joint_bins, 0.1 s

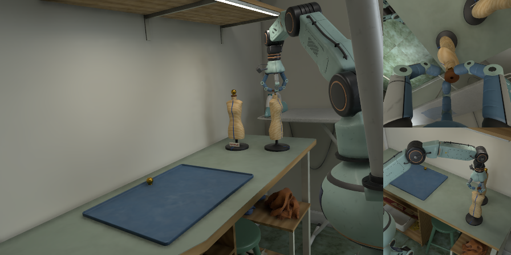R joints 53 41 54 6 77 8, 385 -511 286, 2 -5 -100, 47 -88 6, 30, tips 0 -22 131, 21 11 132, -21 11 132. Torso joints 265. Base. Camera -126 884 419, 58 -79 -19, -81 -58 -9

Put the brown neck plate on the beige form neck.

128 128 130 128 126 128 47 128 128 128 128 128 128 128 128 128 128 128 128 128
